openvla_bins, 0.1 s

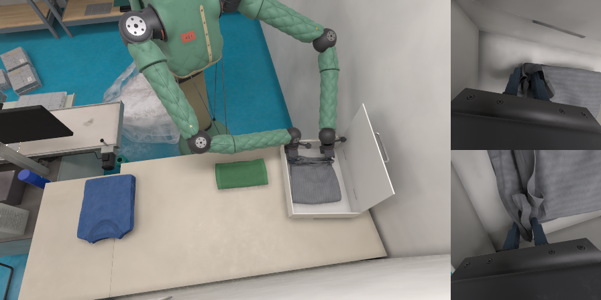R 402 54 1389, 21 63 75, -4 77 -64, 24. L 619 52 1383, 36 62 70, -8 77 -64, 24. Base. Camera 1313, -3 -46 -89

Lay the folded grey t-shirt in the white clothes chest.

127 123 127 134 126 129 57 127 123 127 134 126 126 55 128 128 128
